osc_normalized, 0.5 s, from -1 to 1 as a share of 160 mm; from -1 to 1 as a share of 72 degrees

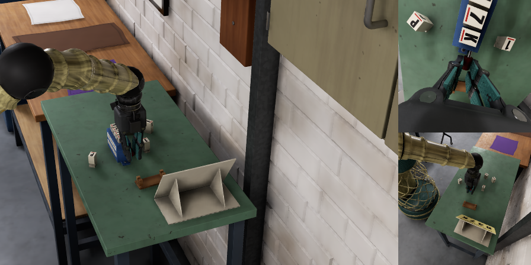R 758 -100 61, 0 -1 -100, 100 2 0, 16. Camera 322 -1646 1166, 32 77 -54, 93 -38 2

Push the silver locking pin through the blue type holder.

[-0.001, 0.083, 0.001, -0.003, -0.001, -0.001, 1.00]
